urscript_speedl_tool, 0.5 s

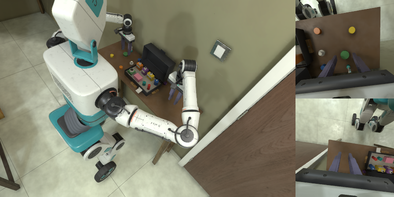R 252 783 560, 0 100 0, -67 0 74, 30. L -40 937 1105, 0 100 0, -66 0 75, 65. Base. Camera 980, 11 81 58, 99 -14 0

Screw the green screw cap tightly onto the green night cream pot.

speedl(in_tool([0.000, 0.000, 0.000, 0.00, 0.00, 0.00]), a=5) # right
rq_move(196) # right
speedl(in_tool([0.000, 0.000, 0.051, 0.00, 0.00, 0.00]), a=5) # left
rq_move(131) # left
set_base([0.000, 0.000, 0.000])
